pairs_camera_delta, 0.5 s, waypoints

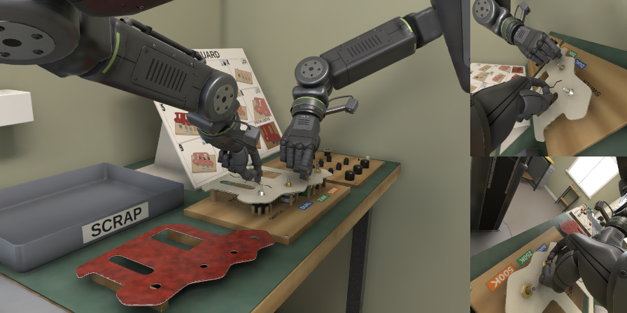R 128 42 771, -3 98 22, -35 20 -92, 3, tips 15 28 90, 15 51 91, 6 37 57, -8 34 51, -17 34 46. L 3 50 714, -10 92 37, -52 27 -81, 0, tips 27 -66 80, 24 -92 102, 5 -33 54, -8 -32 50, -19 -32 46. Base. Camera 273, 1 -96 -26

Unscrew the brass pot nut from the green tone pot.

R: position x=-1 y=+2 z=-1 rotation rx=-0.9 ry=-25.5 rz=-7.1 grip=+3 thumb thumb_x=+0 thumb_y=-3 thumb_z=+0 index index_x=+0 index_y=+3 index_z=+0 middle middle_x=+0 middle_y=+0 middle_z=+1 ring ring_x=+0 ring_y=+0 ring_z=+1 little little_x=+0 little_y=-1 little_z=+0 | L: position x=-3 y=+12 z=+0 rotation rx=-2.4 ry=-0.3 rz=+1.8 grip=+1 thumb thumb_x=+0 thumb_y=+0 thumb_z=+0 index index_x=-1 index_y=+21 index_z=+3 middle middle_x=+0 middle_y=+0 middle_z=+0 ring ring_x=+0 ring_y=+0 ring_z=+0 little little_x=+0 little_y=+0 little_z=+0
